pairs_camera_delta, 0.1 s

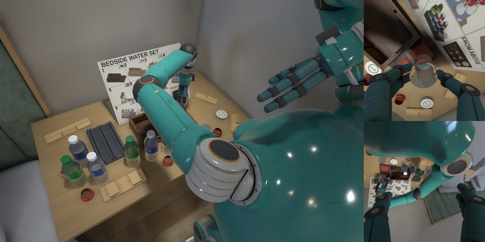R 185 -66 415, -69 41 60, -44 42 -80, 126, tips 0 -75 146, 12 74 147, -12 74 147. L 6 -124 993, -8 65 75, 16 -74 66, 45, tips 0 31 145, 12 -31 146, -12 -31 147. Base. Camera 775, 9 -66 -75

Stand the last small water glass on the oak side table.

R: position x=+1 y=+0 z=+0 thumb thumb_x=+0 thumb_y=+0 thumb_z=+0 index index_x=+0 index_y=+0 index_z=+0 middle middle_x=+0 middle_y=+0 middle_z=+0 | L: position x=+46 y=-5 z=+7 rotation rx=+0.5 ry=-3.6 rz=-4.1 grip=-15 thumb thumb_x=+0 thumb_y=-11 thumb_z=-2 index index_x=+0 index_y=+8 index_z=-2 middle middle_x=+0 middle_y=+9 middle_z=-1 | base forward=+0 left=+0 turn_left=+0.0
